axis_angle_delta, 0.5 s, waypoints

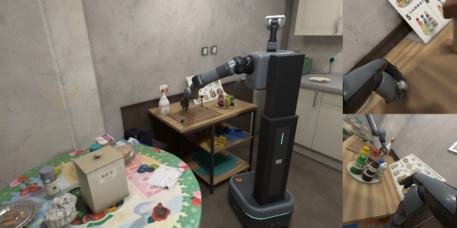R 707 -161 135, 7 28 -96, 26 92 29, 96, tips 17 -13 122, 29 106 123, 6 107 125, -18 107 121. L 576 472 28, 1 0 -100, -98 -19 -1, 20, tips 16 -29 124, 25 -65 125, 6 -64 125, -13 -40 64. Base. Camera -1325 985 762, 91 -18 -37, -21 -98 -5

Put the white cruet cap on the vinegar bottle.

right gripper: 9.5; thumb: 0.0 0.0 0.1; index: 0.0 0.0 0.0; middle: 0.0 0.0 0.0; ring: 0.0 0.0 0.0
left position: 0.0 -0.2 8.7; gripper: 0.5; thumb: 0.1 -1.0 -0.2; index: -0.1 0.6 -0.1; middle: 0.0 0.6 -0.2; ring: 0.0 -0.1 -0.5
base: 0.0 0.0 0.0
